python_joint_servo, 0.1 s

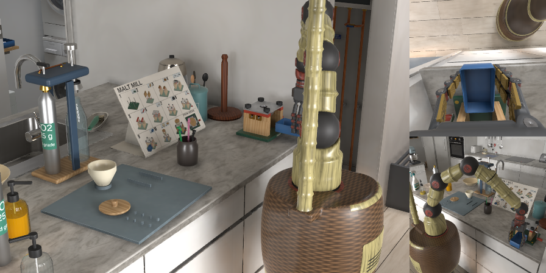R joints 57 20 31 82 0 46 -59, 363 -513 66, 0 0 -100, -3 100 0, 77. Torso joints 254. Base. Camera -794 1714 990, 56 -75 -36, -80 -60 0
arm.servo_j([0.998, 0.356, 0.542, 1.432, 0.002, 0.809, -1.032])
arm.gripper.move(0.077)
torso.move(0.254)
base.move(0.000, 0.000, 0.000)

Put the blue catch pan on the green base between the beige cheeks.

arm.servo_j([0.998, 0.366, 0.552, 1.433, 0.003, 0.786, -1.034])
arm.gripper.move(0.073)
